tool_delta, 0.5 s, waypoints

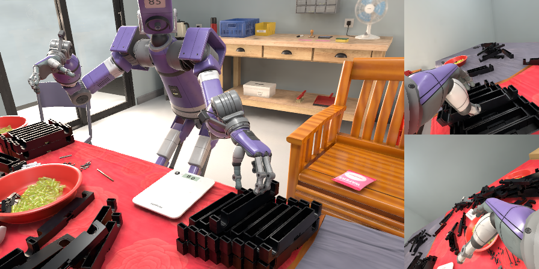R -498 234 1041, 63 38 -68, -75 9 -65, 96, tips 15 -12 123, 21 106 124, 4 106 125, -13 107 122. L 96 413 639, -10 92 -39, -68 23 70, 47, tips 15 -16 124, 24 -77 125, 7 -78 125, -10 -40 66. Camera 557, -1 40 92, 100 3 0

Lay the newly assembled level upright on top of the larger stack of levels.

R500500500 L507495447500500500501t500500500i500500500m500500500r500499499
